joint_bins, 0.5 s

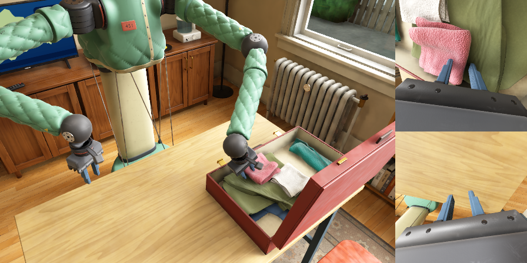R joints 82 74 -96 110 83 -78 11, 655 -487 193, 0 0 -100, 45 -89 0, 33. L joints 79 14 -105 67 72 -90 56, 884 56 66, 2 43 -90, -4 -90 -43, 37. Torso joints 765. Base. Camera 1410 -603 939, -62 47 -63, 60 80 1

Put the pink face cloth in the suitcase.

128 128 128 128 128 128 128 77 134 142 146 146 143 137 126 94 127 128 128 128
